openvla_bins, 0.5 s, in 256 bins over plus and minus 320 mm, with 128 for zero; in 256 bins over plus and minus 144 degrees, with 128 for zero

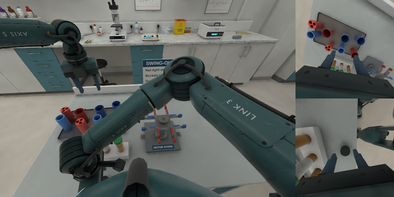R -159 280 391, 0 75 67, 24 65 -72, 52. L -244 -43 473, 0 74 67, 96 -19 21, 57. Base. Camera 520, 0 -74 -67

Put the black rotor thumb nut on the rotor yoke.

128 137 135 128 128 128 120 128 128 128 128 128 128 131 128 128 128
